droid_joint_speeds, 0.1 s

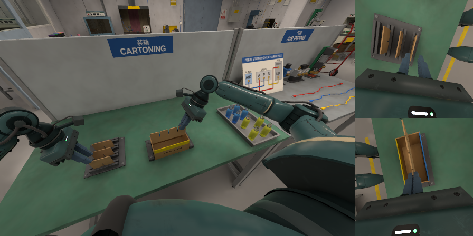R joints 58 58 -55 108 97 -80 136, 439 -194 126, 2 49 -87, 100 -4 0, 2. L joints 52 44 -45 107 -101 99 -40, 444 178 108, -1 -29 -96, -100 1 1, 21. Torso joints 361. Base. Head -23 41. Camera 107 -33 497, 69 -29 -66, -39 -92 0

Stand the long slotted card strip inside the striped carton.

[-0.13, 0.02, -0.19, -0.06, -0.10, 0.26, -0.14, 1.00, -0.01, 0.00, -0.01, 0.00, -0.01, -0.01, -0.01, 0.81, 0.008, 0.000, 0.000, 0.00, 0.00, 0.00]
